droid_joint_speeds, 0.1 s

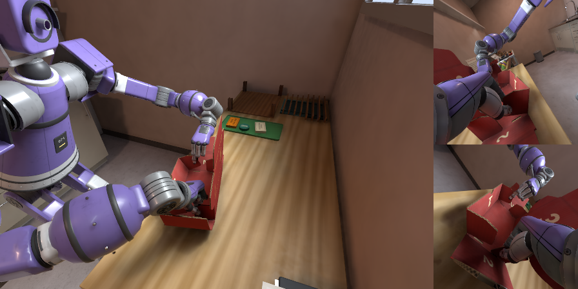R joints 91 44 -70 91 92 -56 -59, 557 -102 866, 28 1 -96, -2 100 1, 0, tips 16 40 124, 17 52 125, 6 45 63, -10 43 56. L joints 74 42 -46 84 112 -75 -66, 491 106 879, -11 -35 -93, 0 94 -35, 0, tips 15 -39 124, 16 -56 126, 7 -45 62, -10 -43 56. Torso joints 403. Base. Camera 691 -450 1372, -16 79 -59, 98 19 -2

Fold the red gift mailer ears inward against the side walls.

[0.00, 0.00, 0.00, 0.00, 0.00, 0.00, 0.00, 1.00, 0.000, 0.000, 0.000, 0.000, 0.000, 0.000, 0.000, 0.000, 0.000, 0.000, 0.000, 0.000, 0.00, 0.00, 0.00, 0.00, 0.00, 0.00, 0.00, 1.00, 0.002, 0.026, 0.001, -0.003, -0.031, -0.004, 0.000, 0.000, 0.010, 0.000, 0.000, 0.000, 0.000, 0.000, 0.000, 0.00]
